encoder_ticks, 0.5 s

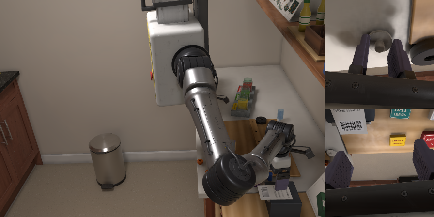R joints -4 72 -26 136 56 -84 51, 280 -350 1067, 0 0 -100, 0 -100 0, 94. L joints 30 75 -98 113 34 -43 38, 199 411 877, 0 0 -100, -47 -88 0, 30. Torso joints 643. Base. Camera -105 -1217 1861, 3 87 -49, 99 -8 -8
2004,2864,1757,3597,2685,1089,2632,94,2391,2896,930,3335,2431,1560,2485,30,643,0,0,2048

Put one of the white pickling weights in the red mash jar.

2004,2864,1757,3597,2685,1089,2632,94,2392,2897,930,3333,2433,1561,2483,21,643,0,0,2048
